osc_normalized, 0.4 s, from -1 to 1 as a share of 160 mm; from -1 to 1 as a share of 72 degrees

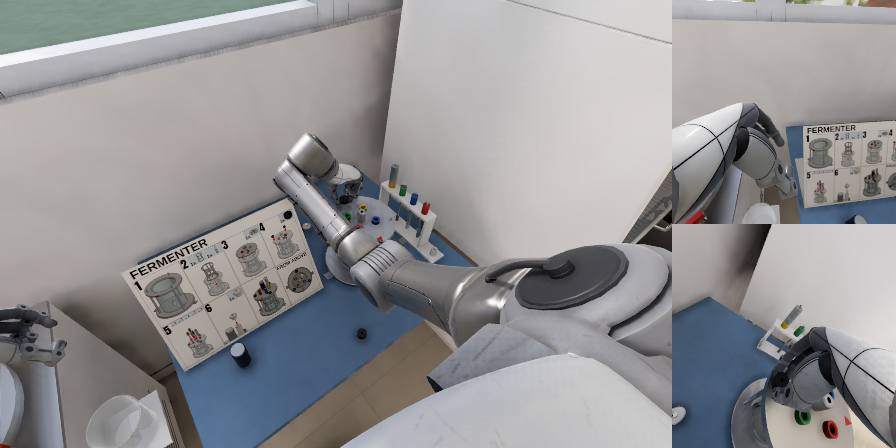R 674 -442 969, 1 1 -100, -6 -100 -1, 21, tips 15 32 134, 26 69 136, 6 69 135, -11 46 61. L 539 204 1122, 12 -56 -82, -98 -21 0, 18, tips 16 -27 122, 18 -75 123, 7 -47 80, -11 -43 71. Base. Head -34 48. Camera 123 -42 1616, 55 -37 -75, -56 -83 0

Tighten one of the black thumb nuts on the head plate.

[-0.005, -0.005, 0.000, 0.001, -0.001, 0.527, 0.53, -0.001, -0.034, 0.004, 0.001, 0.023, 0.004, 0.000, 0.025, 0.005, 0.000, 0.000, 0.000, -0.005, -0.003, 0.003, 0.000, 0.000, 0.000, 0.66, 0.000, 0.000, 0.000, 0.000, 0.000, 0.000, 0.000, 0.000, 0.000, 0.000, 0.000, 0.000, 0.000, 0.000, 0.000, 0.000, 0.000]
